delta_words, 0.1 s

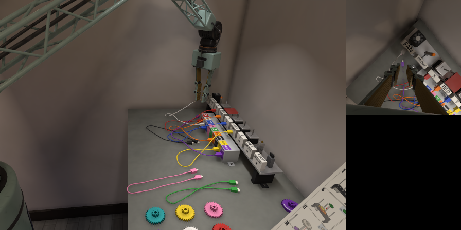R 184 450 1122, 0 100 0, 76 0 -65, 26. Base. Camera 573, 3 45 89, 100 -8 0

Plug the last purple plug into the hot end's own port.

R left 5 down 23 near 6 ccw 4 B500500500
